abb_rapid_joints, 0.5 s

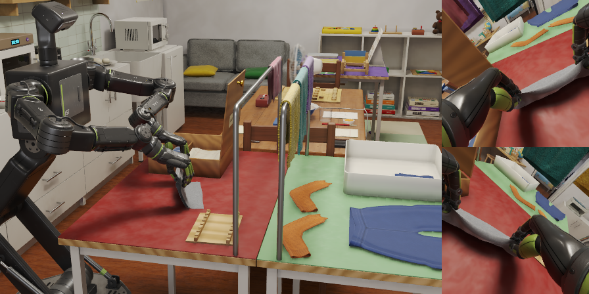R joints 80 46 -98 107 -139 42 -115, 535 -105 864, 11 19 -98, 93 34 17, 0, tips 15 38 124, 21 51 126, 4 52 125, -12 49 120, -27 53 109. L joints 77 24 -99 115 27 -96 115, 481 52 866, 22 -6 -97, -92 -34 -19, 0, tips 15 -39 123, 20 -52 126, 5 -50 125, -12 -48 120, -28 -51 109. Torso joints 389. Base. Camera 1045 -1751 1527, -21 93 -30, 98 22 -1
T_ROB_R: MoveAbsJ [80.0,45.9,-98.0,106.7,-139.0,42.2,-115.2], vmax, fine, tool0;
T_ROB_R: g_MoveTo 0.0;
T_ROB_R: Set_thumb [14.8,37.6,123.7];
T_ROB_R: Set_index [20.6,51.4,125.8];
T_ROB_R: Set_middle [3.7,52.4,124.9];
T_ROB_R: Set_ring [-12.3,48.6,120.4];
T_ROB_R: Set_little [-27.5,52.7,109.0];
T_ROB_L: MoveAbsJ [77.2,24.4,-98.5,115.1,26.8,-96.2,115.4], vmax, fine, tool0;
T_ROB_L: g_MoveTo 0.0;
T_ROB_L: Set_thumb [14.8,-38.9,123.4];
T_ROB_L: Set_index [20.4,-52.2,125.7];
T_ROB_L: Set_middle [4.6,-50.0,124.8];
T_ROB_L: Set_ring [-12.3,-48.1,120.3];
T_ROB_L: Set_little [-27.8,-50.8,109.0];
Set_torso [389.2];
Set_base [0.0,0.0,0.0];

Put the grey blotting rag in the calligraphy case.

T_ROB_R: MoveAbsJ [72.1,51.4,-98.5,113.8,-149.6,42.2,-110.1], vmax, fine, tool0;
T_ROB_R: Set_thumb [16.9,50.9,118.8];
T_ROB_R: Set_index [20.5,43.2,122.6];
T_ROB_R: Set_middle [4.1,48.7,123.3];
T_ROB_R: Set_little [-26.9,53.3,109.5];
T_ROB_L: MoveAbsJ [70.1,20.5,-102.5,117.4,21.0,-101.0,122.0], vmax, fine, tool0;
T_ROB_L: g_MoveTo 0.3;
T_ROB_L: Set_thumb [16.3,-49.9,119.4];
T_ROB_L: Set_index [19.8,-42.5,121.8];
T_ROB_L: Set_middle [4.8,-47.9,122.9];
T_ROB_L: Set_ring [-12.4,-48.1,120.3];
T_ROB_L: Set_little [-27.8,-50.6,109.6];
